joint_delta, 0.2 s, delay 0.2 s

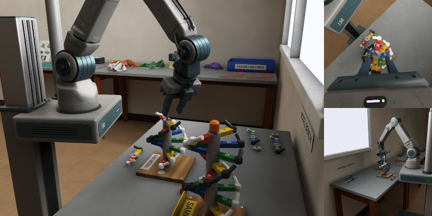R joints 20 29 -8 111 17 67 16, 421 -125 989, -28 37 -88, 80 60 0, 43. Torso joints 563. Base. Camera 489 -999 1253, -11 95 -28, 99 11 -1

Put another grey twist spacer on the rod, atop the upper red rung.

R484558499352583578643500 B500500500
